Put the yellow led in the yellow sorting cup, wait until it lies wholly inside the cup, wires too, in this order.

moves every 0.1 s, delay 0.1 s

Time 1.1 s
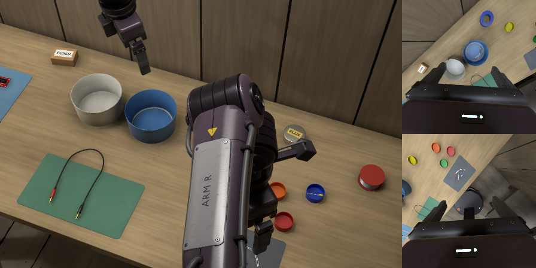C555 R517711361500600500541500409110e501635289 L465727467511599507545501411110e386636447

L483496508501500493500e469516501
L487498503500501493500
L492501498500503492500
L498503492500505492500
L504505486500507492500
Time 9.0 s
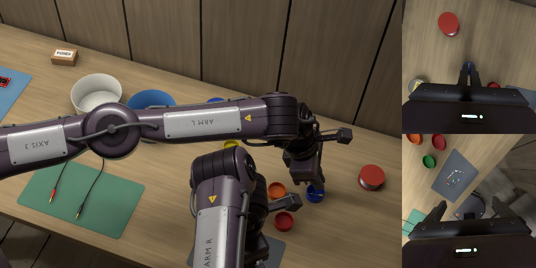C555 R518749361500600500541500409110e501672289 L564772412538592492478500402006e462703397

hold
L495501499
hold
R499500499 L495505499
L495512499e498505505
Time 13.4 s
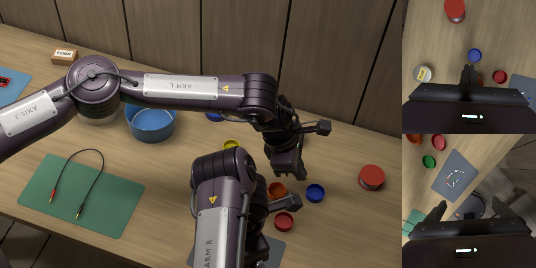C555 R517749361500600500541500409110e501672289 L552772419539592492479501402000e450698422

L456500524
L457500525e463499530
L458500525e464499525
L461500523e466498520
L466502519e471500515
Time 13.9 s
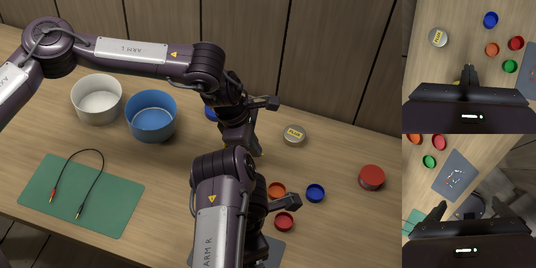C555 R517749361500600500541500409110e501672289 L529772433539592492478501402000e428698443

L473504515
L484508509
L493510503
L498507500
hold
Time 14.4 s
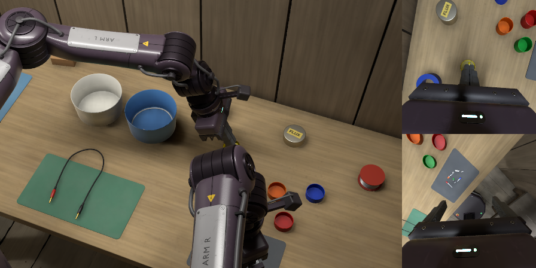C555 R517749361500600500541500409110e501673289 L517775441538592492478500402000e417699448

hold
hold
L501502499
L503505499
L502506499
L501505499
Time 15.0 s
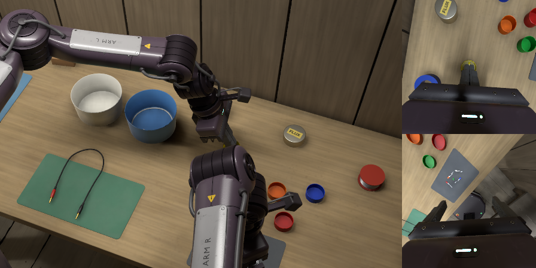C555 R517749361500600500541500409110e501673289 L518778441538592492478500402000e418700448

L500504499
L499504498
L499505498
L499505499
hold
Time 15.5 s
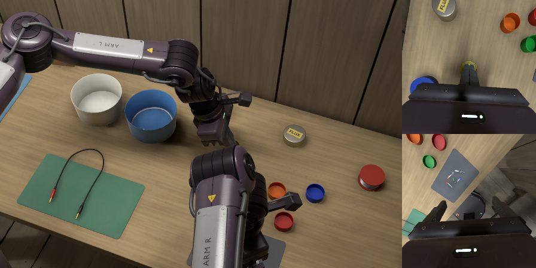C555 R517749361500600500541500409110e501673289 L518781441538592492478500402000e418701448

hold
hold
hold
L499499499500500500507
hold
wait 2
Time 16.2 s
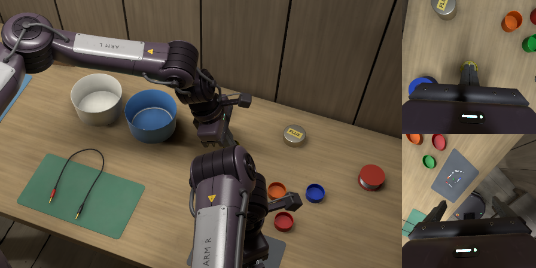C555 R517749361500600500541500409110e501673289 L518782441538592492478500402001e418701448

hold
L500496498
L500492498
L499488498
L499484499500500499540
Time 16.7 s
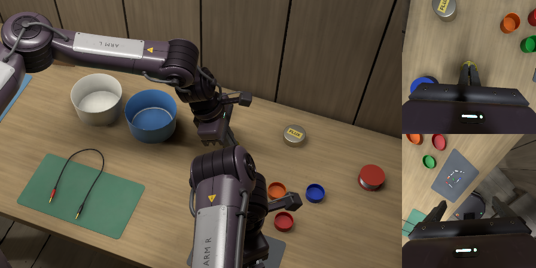C555 R517749361500600500541500409110e501673289 L518779441538592492478500402004e418701448

L499479499500500500540
L499475499500500500540
L500472498501500500540
L499472498501500500540
L499478498500500500540
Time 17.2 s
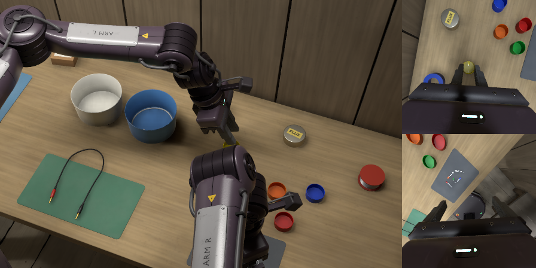C555 R517749361500600500541500409110e501673289 L519767441539592492478501402032e417697448

L499486499500500500540e505492497
L500492499500500500540
L500495499500500500540
L499498499500500500540
L499498499500500500535
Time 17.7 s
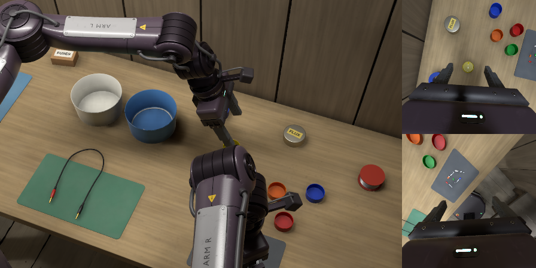C555 R517749361500600500541500409110e501672289 L518762441539592492478501402082e417694448

hold
hold
hold
hold
hold
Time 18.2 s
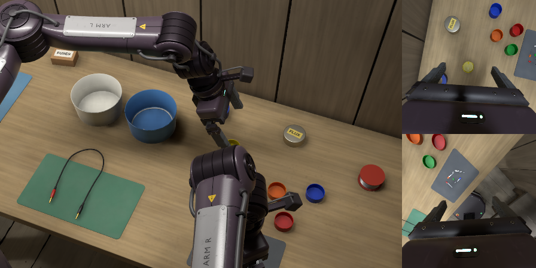C555 R517749361500600500541500409110e501672289 L518761441539592492478500402110e417693448

hold
hold
hold
hold
hold
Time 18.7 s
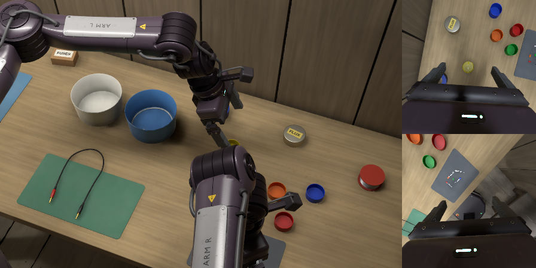C555 R517749361500600500541500409110e501672289 L518762441539592492478500402110e417693448

hold
hold
hold
hold
hold
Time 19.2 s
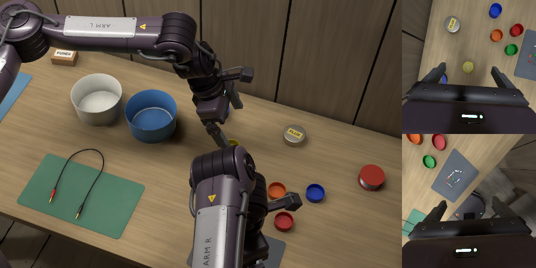C555 R517749361500600500541500409110e501672289 L518762441539592492478500402110e417693448

hold
hold
hold
hold
hold
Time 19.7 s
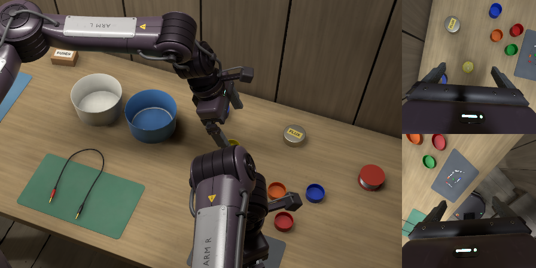C555 R517749361500600500541500409110e501672289 L518762441539592492478500402110e417693448

done
